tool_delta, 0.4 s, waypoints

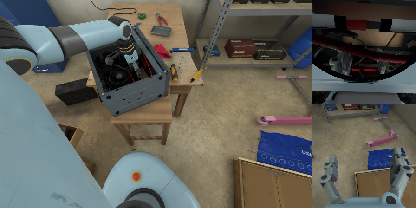R 504 366 64, 43 52 74, 90 -21 -38, 104. L -96 487 477, 14 99 7, 45 0 -89, 50. Camera 979, 0 86 51, 100 0 0

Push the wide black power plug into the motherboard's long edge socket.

R500499500500500500500 L498501494500499500494
